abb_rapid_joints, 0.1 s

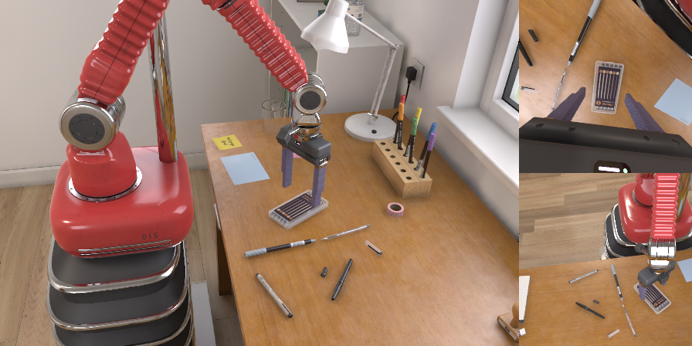R joints -80 25 117 0 39 -39, 104 477 804, 0 0 -100, -88 -48 0, 94. Camera 1127 161 1589, -81 16 -56, 19 98 1
MoveAbsJ [-80.0,24.5,116.5,0.0,39.2,-38.8], vmax, fine, tool0;
g_MoveTo 94.4;

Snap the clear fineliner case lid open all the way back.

MoveAbsJ [-80.0,26.9,117.1,0.0,36.2,-39.4], vmax, fine, tool0;
